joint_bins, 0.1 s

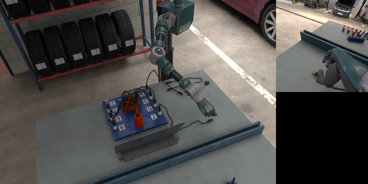R joints 74 56 -96 60 108 -26 16, 684 -371 71, 11 41 -90, 97 -26 0, 13, tips 17 27 106, 17 67 108, 6 43 74, -10 40 66, -22 39 59. Torso joints 802. Base. Camera 1241 -1347 1283, -59 43 -68, 65 75 -9

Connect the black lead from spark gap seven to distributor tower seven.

129 128 128 129 127 127 129 36 128 128 128 128 128 128 128 128 128 128 128 128 128 128 128 120 128 128 128
